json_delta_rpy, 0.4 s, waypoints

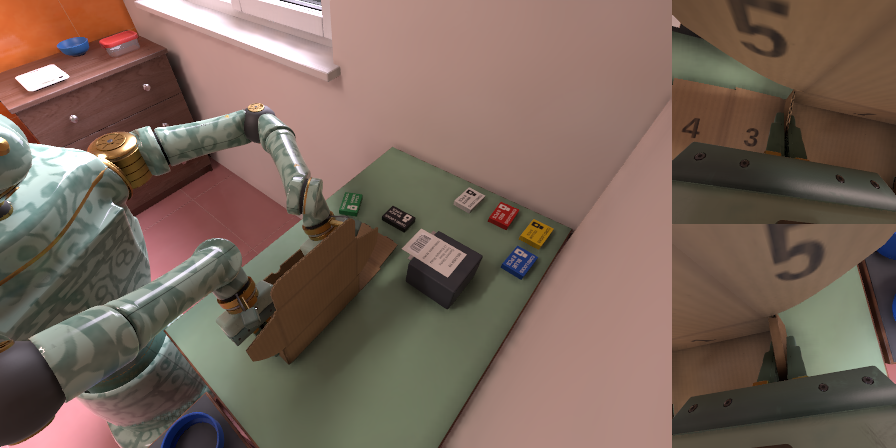R 556 12 35, 45 -22 -87, -44 -90 0, 9. L 645 202 37, 42 -19 -89, -44 -90 -1, 2. Base. Camera 775 -197 686, -22 62 -75, 96 27 -6

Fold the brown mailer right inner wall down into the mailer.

{"right": {"position": {"x": -0.4, "y": 0.9, "z": -12.6}, "rotation": {"roll": 0.2, "pitch": -0.1, "yaw": 0.3}, "grip": 0.06}, "left": {"position": {"x": -0.9, "y": -0.9, "z": -2.6}, "rotation": {"roll": 1.2, "pitch": -0.2, "yaw": -0.5}, "grip": 0.00}, "base": {"forward": -0.1, "left": 0.0, "turn_left": 0.0}}
